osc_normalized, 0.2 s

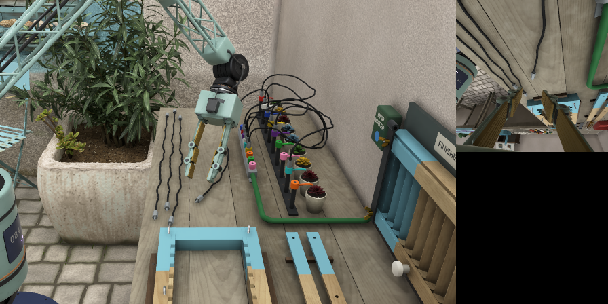R 695 3 94, -27 -63 -73, 89 -45 6, 56. Base. Camera 659 -1164 756, 9 89 -45, 100 -7 5

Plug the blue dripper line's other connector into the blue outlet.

[-0.005, -0.023, -0.149, 0.002, 0.077, 0.004, 0.33, 0.000, 0.000, 0.000]
